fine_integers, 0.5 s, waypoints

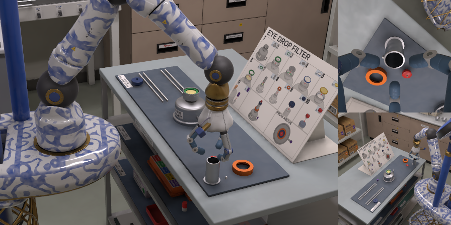R 466 -158 100, 1 0 -100, -34 94 0, 47, tips 0 -32 132, 27 15 133, -27 16 133. Base. Camera 103 -1398 949, 16 86 -49, 98 -17 2
46627,-15824,9959,-5468,30863,-59,4699,0,-3161,13242,2701,1547,13293,-2738,1607,13310,0,0,0

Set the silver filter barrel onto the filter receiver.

46720,-15941,6066,-5481,30920,34,4707,0,-3110,13232,2744,1519,13290,-2691,1568,13309,-12,20,1
